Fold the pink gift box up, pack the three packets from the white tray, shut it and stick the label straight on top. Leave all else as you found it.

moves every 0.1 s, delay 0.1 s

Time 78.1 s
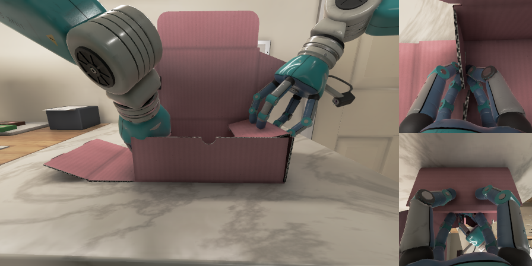C515 R533515328447585502438463431044t500473623i528500624m500530624r470500624e613477277 L477530334496576565576460552001t500507623i509500624m500493623r492500623e415456303 E506515

R502496500500501517500 Li485502491m502514492r514502492
R503497500500501517500i497500499 Li485502491m502514492r514502492
R503498500500500517500i496500499 Li485502491m502514492r514502492
R503499500500500516500 Li485502491m502514492r514502492
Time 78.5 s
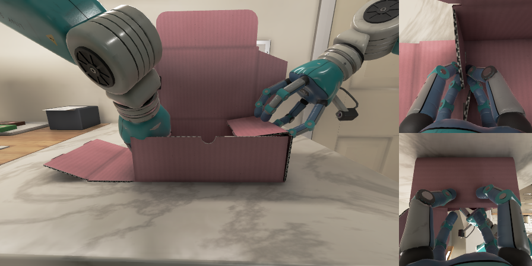C515 R534513328425566502451447431040t500473623i529500624m500527623r473500623e620489270 L477530334496576565576460552001t500507623i509500624m500493623r492500623e415456303 E506515

R502499500500500510500i495500499 Li485502491m502514492r514502492
Li485502492m502514492r514502492
R499499500500500501500i495500499 Li485502492m502514492r514502492
Ri495500498 Li485502492m502514492r514502492
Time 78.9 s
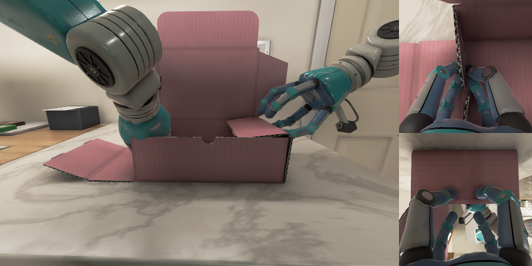C515 R535513328417556502458441431040t500473623i528500624m500527623r473500623e621492268 L477530334496576565576460552001t500507623i509500624m500493623r492500623e415456303 E506515

Ri494500498 Li485502491m502514492r514502492
R499500500500500501500t500505500i493500499m500495500r505500500 Li485502491m502514492r514502492
R500501500500500506500i495500500 Li485502491m502514492r514502492
R501503500500501513500 Li485502491m502514491r514502492
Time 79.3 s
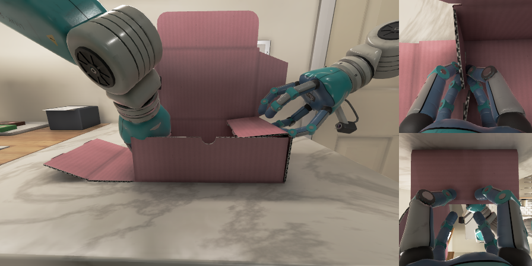C515 R535513328416554502460441430036t500476623i526500623m500525623r475500623e621494267 L477530334496576565576460552001t500507623i509500624m500493623r492500623e415456303 E506515

R501505500500501516500t500504499i496500499m500495498r505500498 Li485502491m502514491r514502492
R500505500501500514500t500508496i489500496m500489495r512500495 Li485502491m502514492r514502492
R499506500t500510496i486500495m500486494r514500494 Li485502491m502514492r514502492
R497506500500500500500t500506498i491500497m500492497r508500497 Li485502491m502514492r513502492
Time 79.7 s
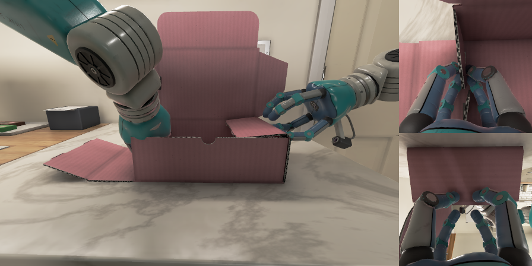C515 R536514328407537503471435430025t500480622i521500622m500519621r481500622e621502264 L477530334496576565576460552001t500507623i509500624m500493623r492500623e415456303 E506515

R496505500499500494500t500501500i497500499m500498500r501500500 Li485502491m502514492r513502492
R496506499499500490500t500497501i502500501m500504502r496500502 Li485502491m502514492r513502492
R495508499499500489500t500496502i504500502m500505503r494500503 Li485502491m502514492r513502492
R495511499499500491500t500496502i505500503m500506504r493500504 Li485502491m502514492r513502492
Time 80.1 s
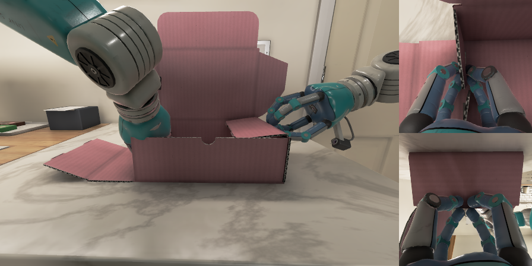C515 R536515328410544504466437430013t500485620i514500619m500511618r489500618e621499266 L477530334496576565576460552001t500507623i509500624m500493623r492500623e415456303 E506515

R495514499499499494500t500494502i508500504m500512506r487500506 Li485502491m502514492r513502492
R495517498499499496500m500513507r485500507 Li485502491m502514492r513502492
Rt500497501i503500501m500514507r484500507 Li485502491m502514492r513502492
R499499501500500500500i501500500m500514507r483500507 L499500501500500500500i485502491m502514492r513502492 B500500500
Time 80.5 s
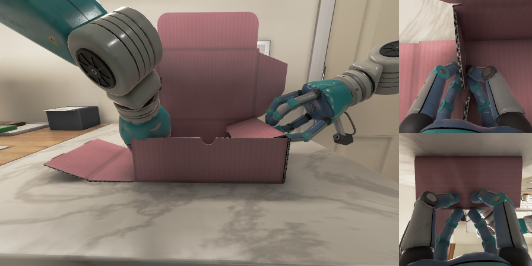C515 R536516329413549505462439430024t500479623i521500623m500517619r486500619e621497266 L477530334496576565576460552001t500507623i509500624m500493623r492500623e415456303 E506515

Rm500514507r483500507 Li485502491m502514492r513502492
Rr488500504 Li485502492m502514492r514502492
Rm500498499r502500499 Li485502492m502514492r513502492
Rm500493497r507500497 Li485502492m502514492r513502492
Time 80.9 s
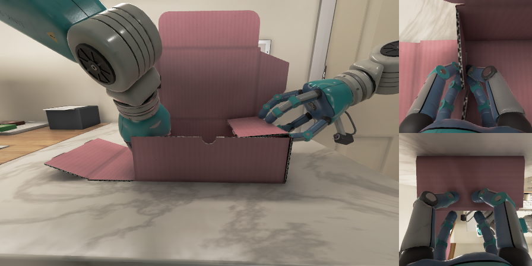C515 R536516329413548505463439430038t500478623i521500623m500529626r470500626e621497266 L477530334496577564576460552001t500507623i509500623m500493623r492500622e415455303 E506515

Rm500493497r508500497 Li485502491m502514492r513502492
Li485502491m502514492r513502492
R500500499 Lt501490494i484502490m502515491r514502491
R498505497499499499500 L500504499t501484490i475502483m502524483r524502484
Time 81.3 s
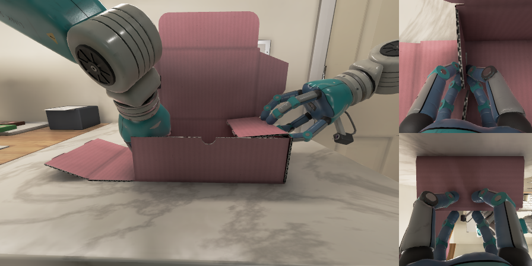C515 R536516329413549505462439430032t500478623i521500623m500523624r477500623e621497266 L477530334496576565576460552001t500507623i509500624m500493623r492500622e415455303 E506515

R495512494499499497500i501500501m500498500 L501508498502501501500t501477483i467502472m502532472r532502473
R495514494499499497500 L501509498t501477483i467502472m502532472r532502473
Ri503500502m500496499r504500499 L500508498501501501500r531500474
Ri505500503m500495499r506500499 Lt500477483
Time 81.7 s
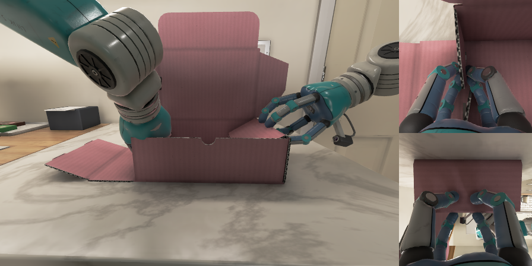C515 R535517329414550504462440430033t500478623i518500621m500525624r474500624e621497266 L477530334496576565576460552000t500506623i509500623m500493623r492500622e415456303 E506515

R496510496i506500503m500494498r507500498
Ri507500504r508500498
R496512497i508500504m500493498r509500498
R495514497i509500504m500492498r510500497
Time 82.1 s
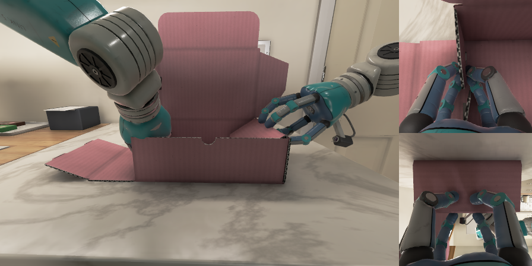C515 R535517328414550504462439430034t500478623i518500621m500525624r474500624e621497266 L477530334496576565576460552000t500506623i509500623m500493623r492500622e415456303 E506515

R495517496i509500505r511500497
R495519496i510500505m500491497
R495519496i511500506m500490497r512500496
R494519496m500489497r513500496
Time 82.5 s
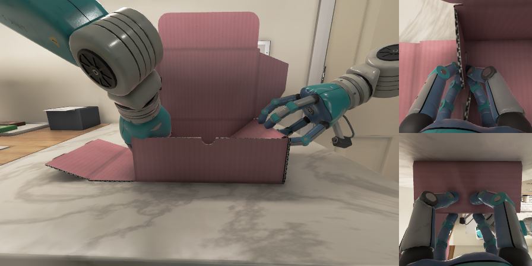C515 R535518329413550504462439430035t500478623i518500621m500526624r474500624e621498267 L477530335496576565576460552000t500506623i509500623m500493623r492500622e415456303 E506515

Ri512500506m500488496r514500495
Ri513500507m500487496r515500495
Ri514500507m500486496r516500495
Ri515500507m500485495r516500494
Rt500502500i512500506m500489496r513500495
R494518496498499494500t500503499i503500502m500491497r510500496
R493517496498499487500t500507497i494500498m500485494r516500494
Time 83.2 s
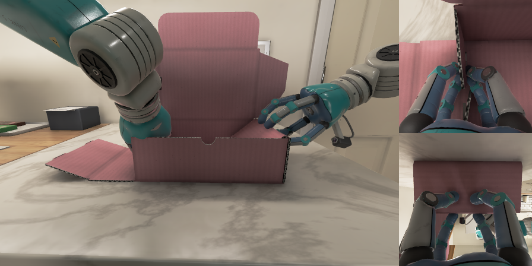C515 R535518329414550504462440430034t500479623i518500621m500526624r474500624e620497267 L477530335496576565576460552000t500506623i509500623m500493623r492500622e415456303 E506515

R492516496499499483500t500512494i486500494m500478490r523500490
R492515496499499482500t500515492i481500491m500473487r528500487
R492515496498499482500t500515492i478500489m500471486r530500485
R492515496498500483500t500514493i477500488m500470485r530500484
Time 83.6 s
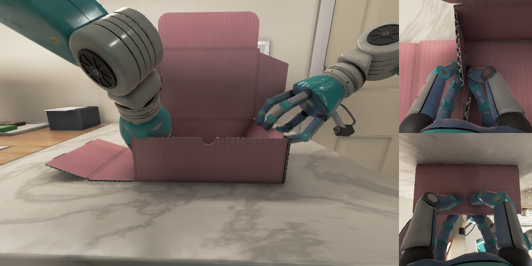C515 R535518329427568503449449430026t500484620i517500620m500524622r477500623e618487272 L477530334496576565576460552000t500506623i509500623m500493623r492500622e415456303 E506515

R493513497499500488500r529500483
Rt500510496i482500492m500474486r526500485
Rt500509496i483500493m500476487r524500487
Rt500508497i485500494m500478489r522500488
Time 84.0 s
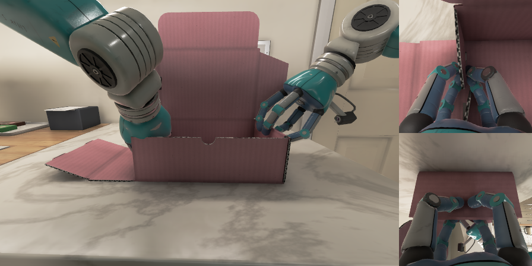C515 R534519328438578503442457431019t500488618i514500617m500520622r481500622e616483274 L477530334496576565576460552000t500506623i509500623m500493623r492500622e415456303 E506515

Rt500506497i487500495m500480490r520500489
R495511499498499496500t500504498i489500496m500483491r518500491
R495511499498499489500t500503499i491500497m500484492r516500492
R495511499499499485500t500502500i493500499m500486493r514500493
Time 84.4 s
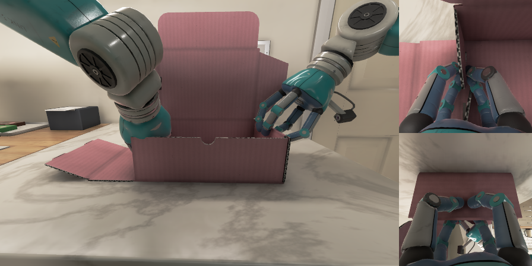C515 R534519328442581502440459431018t500488618i513500617m500519622r481500622e616482275 L477530334496576565576460552000t500506623i509500623m500493623r492500622e415456303 E506515

R495511499499500485500i494500500m500487494r513500494
R496510499499500484500t500500501i495500501m500488495r512500495
R496510499499500484500i496500501m500489495r511500495
R496510499499500484500m500490496r510500496
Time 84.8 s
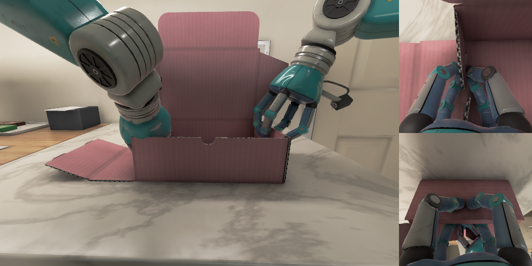C515 R534520328466594502432476431015t500488619i512500617m500517621r484500621e607473281 L477530334496576565576460552000t500506623i509500623m500493623r492500622e415456303 E506515

R496509499499500484500r509500496
R496508500499500484500m500493497r507500497
R497508500499501484500m500494498
R497509500499501485500m500496499r504500499
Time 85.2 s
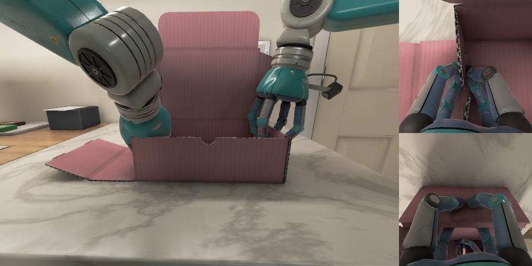C515 R534522328489599501428493431013t500487619i513500619m500514619r486500619e597468285 L477530334496576565576460552000t500506623i509500623m500493623r492500622e415456303 E506515

R497509499499500485500i494500498
R497509499500500486500r503499499
R497509500500500486500
R498508500499500490500t500502499i494499497m501498499r502499499
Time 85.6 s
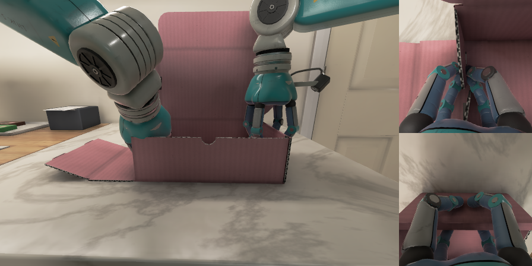C515 R533524328508600500427506432014t500486620i513500619m500513620r487500620e590466288 L477530334496576565576460552000t500506623i509500623m500493623r492500622e415456303 E506515

Ri494499497m501498499r502499499
Ri493499497m501498500r502498500
R499505500500500500500i493498497m501498500r502498500
Rt500503499i493498497m502498500r502498500
Ri493498497m502498499r502498499 L500507498
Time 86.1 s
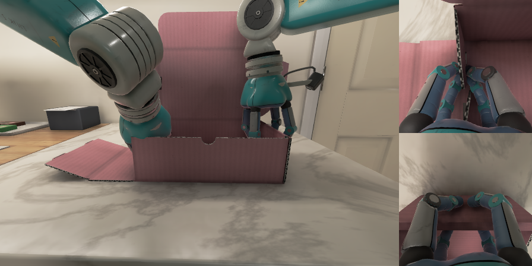C515 R533525328514599500428510432014t500486620i513500619m500514620r486500620e586465289 L477530334496576565576460552000t500506623i509500623m500493623r492500622e415456303 E506515

Ri493498497m502498499r502497499 L500506498
Ri493497497m502498499r502497500 L500504498
R499505499i493497497m502498500r502497500 L500503498
R499506499i493497497m502498500r501497500
R499507499499500498500t500503498i493497496m502498499r502497499
